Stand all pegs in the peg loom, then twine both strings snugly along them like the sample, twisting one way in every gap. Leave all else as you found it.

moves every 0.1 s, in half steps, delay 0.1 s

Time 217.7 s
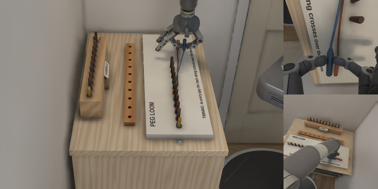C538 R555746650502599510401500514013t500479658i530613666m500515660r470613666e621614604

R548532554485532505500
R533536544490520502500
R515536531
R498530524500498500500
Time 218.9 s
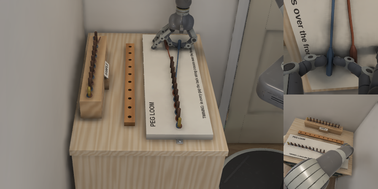C538 R549756668499600500401499512013t500479658i530614665m500515660r470613665e612625622

R495504503500498497500
hold
R500502500
Rt500501500
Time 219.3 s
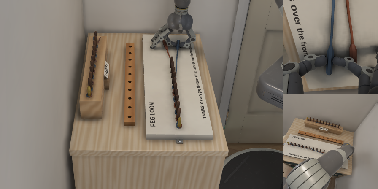C538 R549757669498600500401498511012t500479658i530614665m500515660r470614665e612626623

R501502498m500499500
R501502496t500499500i500499500m500501500
Rt500498500i500499500m500502500
R500500497t500496500i500500501m500504500
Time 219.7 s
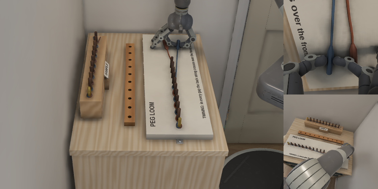C538 R549756669499600500401499511013t500479658i530614665m500516660r470614665e612626623

R498500496t500495500i500499501m500505500
R497500497t500495500i500503498m500508500r500504497
R498498499i500508493r500506496
R497492500i500508494r500508494
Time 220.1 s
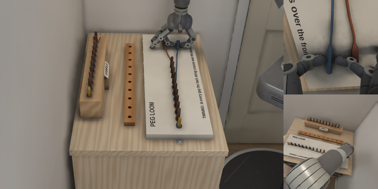C538 R548756669499600500401499511026t500474658i530617663m500523660r470617663e611626623

R489474498501498498500i500508493r500508494
R479462497500494500500i500504497
R462466499500482500500
R448480500500470500500i500503497
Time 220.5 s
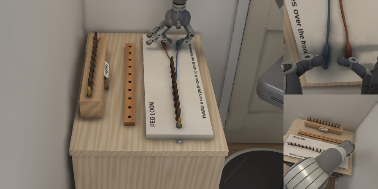C538 R545750668499600500400499507029t500473658i530622659m500525660r470625657e612625621

R447492497498468499500i500502498
R457494498500472500500i500502498
R477496499i500503497
R493498499500496500500
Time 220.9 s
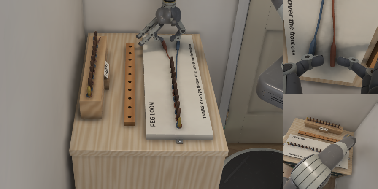C538 R534748668500600500401500485029t500473658i530622659m500525660r470625657e607629623

hold
hold
R494524498t500505500i500502498m500496500
R490546497m500495500
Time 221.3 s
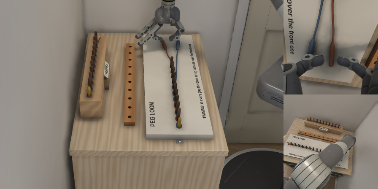C538 R534749668500600500401500485029t500473658i530623659m500525660r470625657e607630623

R493546496t500505500m500495500
R498530499t500504500m500495500
R503514500m500495500
Rt500503500m500495500
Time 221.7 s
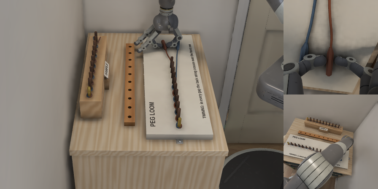C538 R533757667500600500401500485016t500478658i530622660m500518660r470625657e604633625

Rt500503500m500495500
Rt500499500m500499500
R500502500t500500499i500502498m500498499r500498501
R500500500i500498501m500497498r500495504
R500494500t500502499i500497503r500494505
